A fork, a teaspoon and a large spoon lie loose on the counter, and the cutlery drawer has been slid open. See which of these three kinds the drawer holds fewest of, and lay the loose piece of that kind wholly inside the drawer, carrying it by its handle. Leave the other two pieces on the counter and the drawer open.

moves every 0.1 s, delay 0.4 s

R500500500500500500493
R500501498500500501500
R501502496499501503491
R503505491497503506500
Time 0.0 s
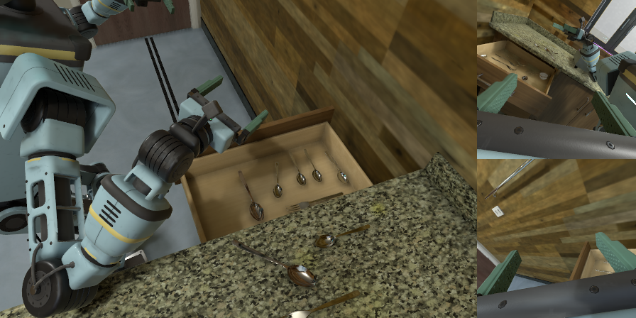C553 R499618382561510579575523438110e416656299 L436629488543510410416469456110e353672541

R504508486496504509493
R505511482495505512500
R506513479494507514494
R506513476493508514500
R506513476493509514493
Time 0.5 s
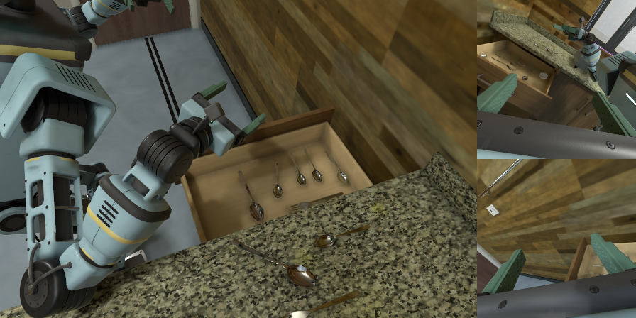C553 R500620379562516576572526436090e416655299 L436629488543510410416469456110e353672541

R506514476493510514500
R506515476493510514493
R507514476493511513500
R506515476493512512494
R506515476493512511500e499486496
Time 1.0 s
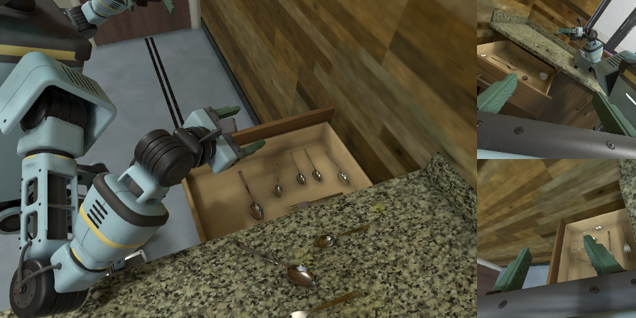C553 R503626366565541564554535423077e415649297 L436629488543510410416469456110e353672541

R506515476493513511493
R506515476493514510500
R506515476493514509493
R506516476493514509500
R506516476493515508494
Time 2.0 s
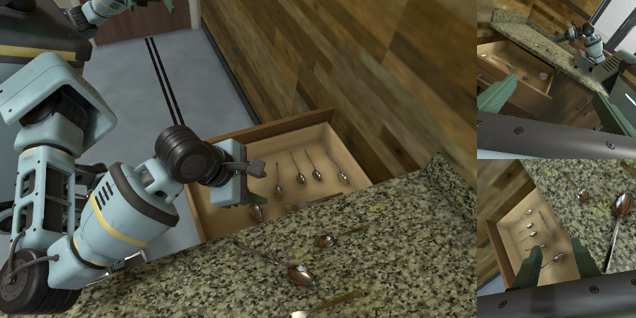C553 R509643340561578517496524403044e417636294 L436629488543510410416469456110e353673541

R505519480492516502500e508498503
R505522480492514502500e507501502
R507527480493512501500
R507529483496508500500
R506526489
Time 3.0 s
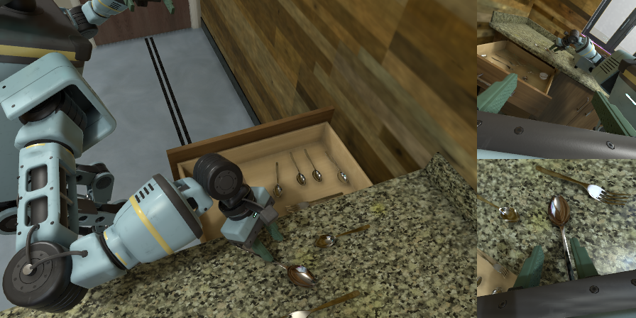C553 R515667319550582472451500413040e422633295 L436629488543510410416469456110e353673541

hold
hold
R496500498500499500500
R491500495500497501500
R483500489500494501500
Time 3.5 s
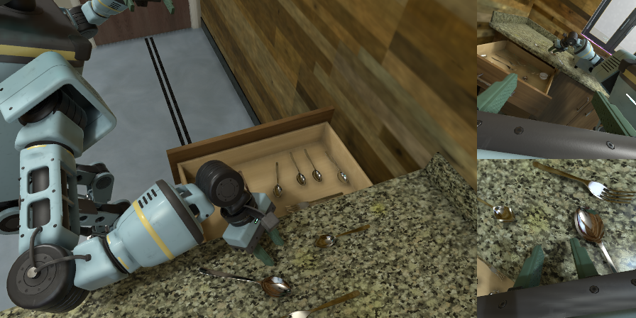C553 R516670318551582473452501412040e422636295 L436629488543510410416469456110e353672541

R476500483500491500500
R472500480500489500500
R472501480499489500500e458506498
R476501483499492500500e463502499
R481502487500495500500
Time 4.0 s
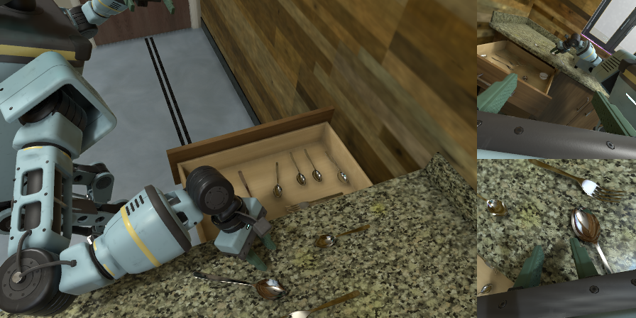C553 R510670315551582476458500409040e416637294 L436629488543510410416469456110e353672541

R488503491
R494503494
hold
R499501500
hold
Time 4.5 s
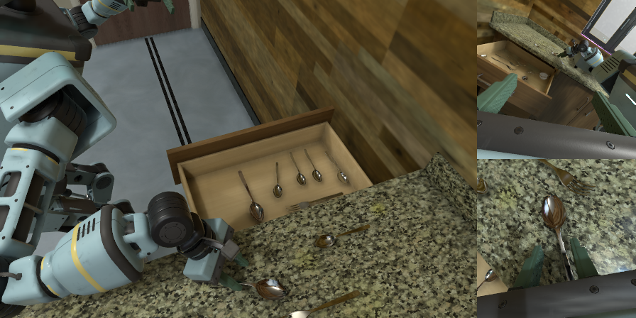C553 R497671306555582483472499404040e396640293 L436629488543510410416469456110e353673541

R500500500
hold
R501502500500499500500
R501505500
R500506500500499500500
R500505500500499499500
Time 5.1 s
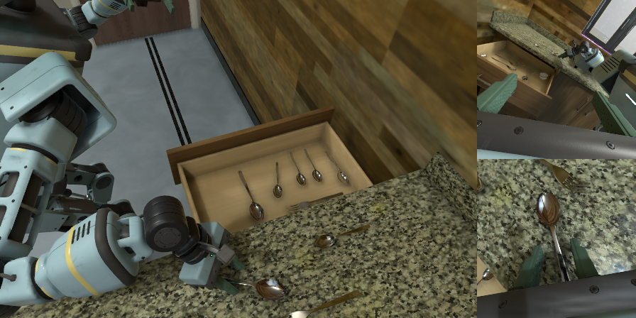C553 R496671305555582483472499404040e393641294 L436629488543510410416469456110e353673541

R501505500500498499500
R501506500
R500506499
R500505500500499500500
R500505500
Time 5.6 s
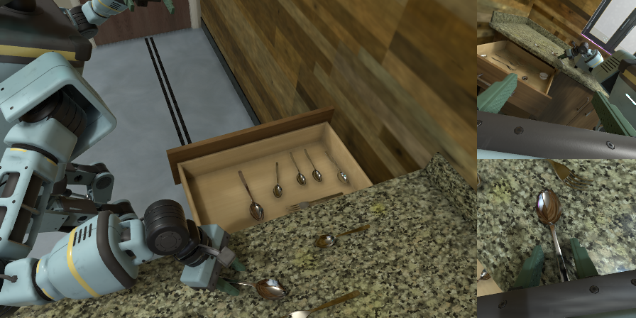C553 R496674305556582485474500403040e393642294 L436629488543510410416469456110e353673541

R500505500
R500506500
R500500500
hold
hold
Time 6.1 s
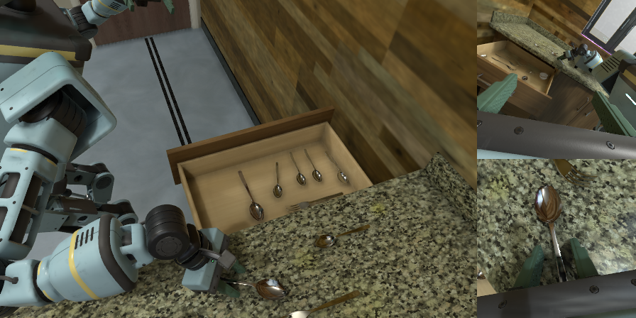C553 R496676305556582486476500403040e392643294 L436629488543510410416469456110e353673541

hold
hold
hold
R501500500500500500460
hold
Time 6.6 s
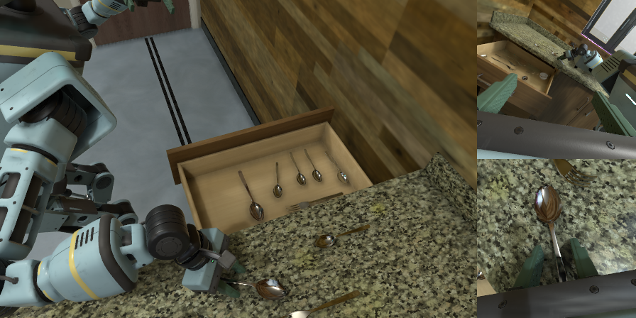C553 R496676305556582486476500403040e392643294 L436629488543510410416469456110e353673541

R500500500
hold
hold
hold
hold
hold
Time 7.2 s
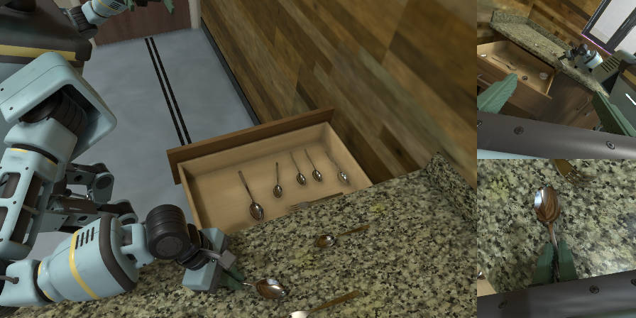C553 R497676305556582486476500403007e392643294 L436629488543510410416469456110e353673541

R500496500
R499490501
R499482506
R498475512500502500500
R496473523500505500500
R494473534500508500500
R493478541500512500500
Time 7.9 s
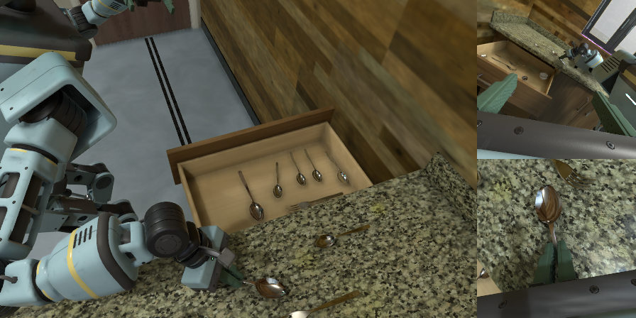C553 R496673306556582486476500403006e392642294 L436629488543510410416469456110e353673541

R493485545500514501500e540486499
R493492547500514501500e547484502
R493498548500514500500e551485506
R494504548500515500500
R495510547501515500500
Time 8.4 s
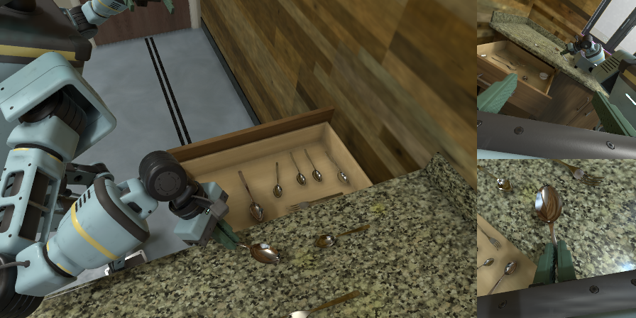C553 R494660322553582478461500408006e402639293 L436629488543510410416469456110e353673541

R496518545501515500500
R497524543501515500500
R498532538500515501500
R500538532500515501500
R502542525501515500500
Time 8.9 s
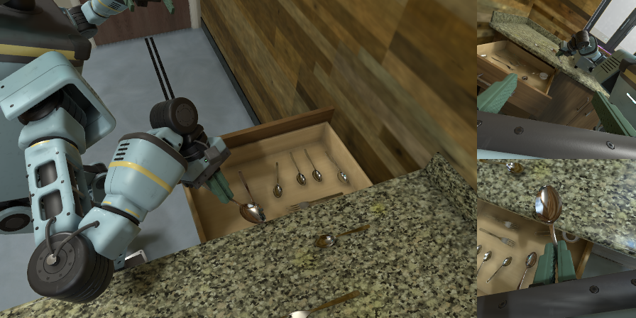C553 R491662349545582464438500422006e431630298 L436629488543510410416469456110e353672541

R503545519501515500500e531495531 Le500500501
R504548512501515500500e527495530
R506548507501515499500e523494528
R505549503501514500500e520498528
R505547500501511500500e517499526
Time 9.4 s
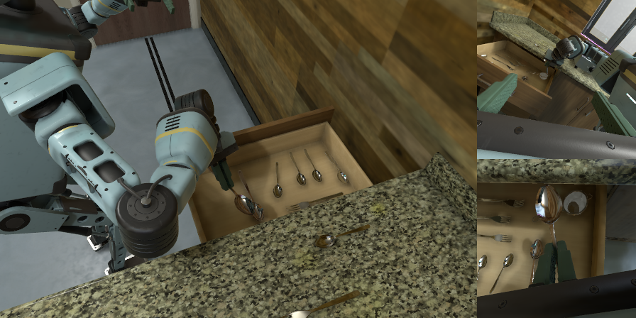C553 R491682366533582453418499442006e459625315 L436629488543510410416469456110e353672541

R505543497500507500500
R504537497500503500500
R503530497501501500500
R502523498
R501515499e505501511
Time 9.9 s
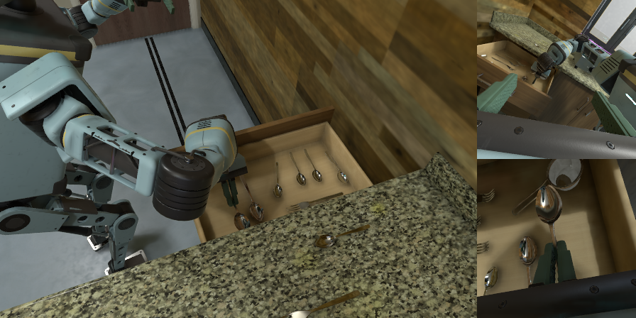C553 R494708368521582446407500464006e472623331 L436629488543510410416469456110e353672541

R500508500e504497508
R501503500e502499505
hold
hold
hold
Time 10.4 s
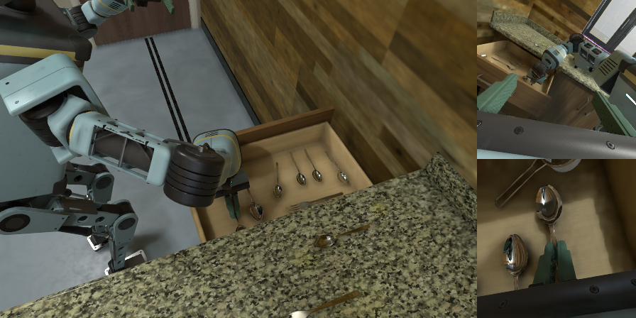C553 R495722367520582446406501466006e476626339 L436629488543510410416469456110e353672541

R499500500
R499502500499500500500
R499504500
R500505500
R500505500
R500505500
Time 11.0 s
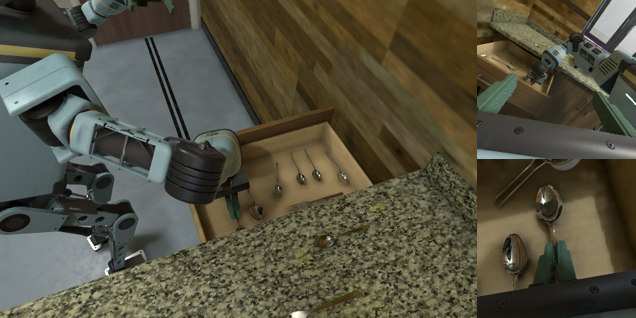C553 R495722367520582447406500466006e477625340 L436629488543510410416469456110e353672541

R500504500
R500500500
hold
hold
hold
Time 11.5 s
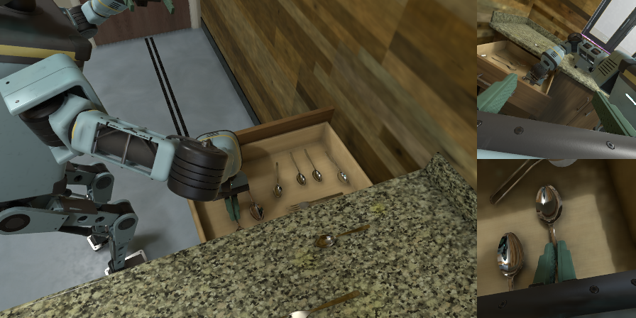C553 R495725367520581445406500466006e478626342 L436629488543510410416469456110e353672541

hold
hold
R500500500500500500518
hold
hold
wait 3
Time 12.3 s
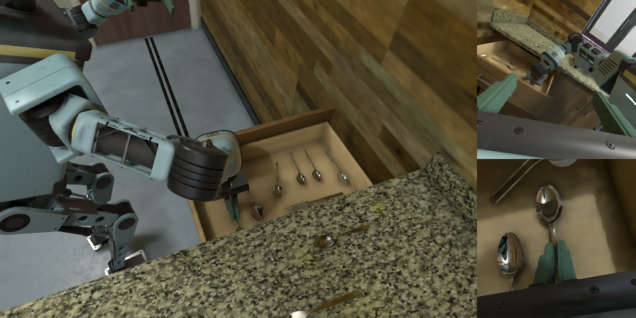C553 R495725367520582446406500466012e478626342 L436629488543510410416469456110e353672541

R500495500
R500488500500500500506
R500476501
R499466501500500500518
R499458503
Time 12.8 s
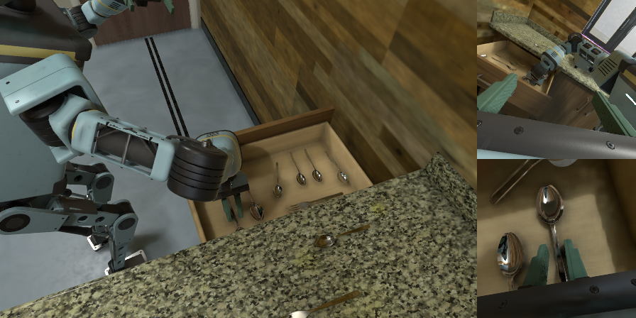C553 R495725367520582446406500466024e477626342 L436629488543510410416469456110e353672541

R498454505500500500516
R497452508
R496453510e495491494
R495457511
R496464511
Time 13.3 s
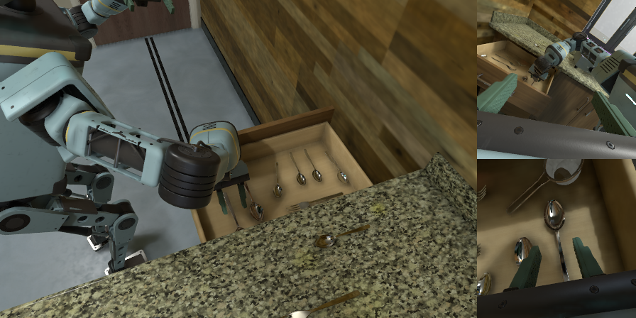C553 R495710368520582446406500466047e474621335 L436629488543510410416469456110e353672541

R497475509
R498486507
R499494503
hold
R500500500
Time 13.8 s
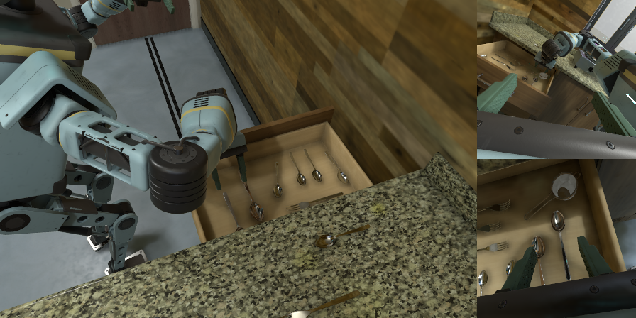C553 R493686373520582447406501466060e471615331 L436629488543510410416469456110e353672541

hold
hold
hold
hold
hold
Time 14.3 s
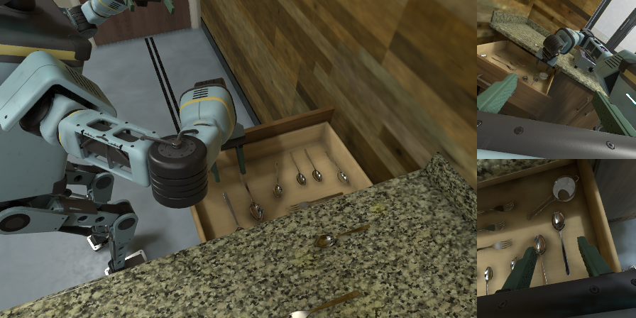C553 R492682375520582446406500466060e472613332 L436629488543510410416469456110e353672541

hold
hold
hold
hold
hold
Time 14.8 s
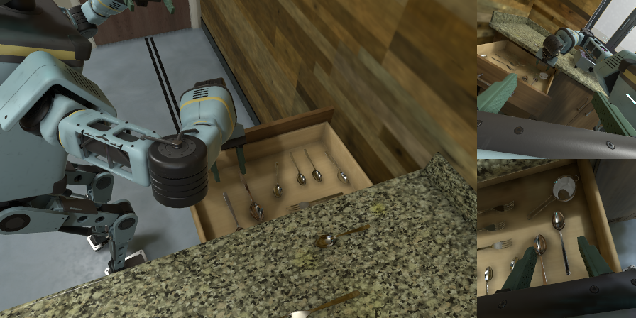C553 R492682375520582446406500466060e472613332 L436629488543510410416469456110e353672541

done
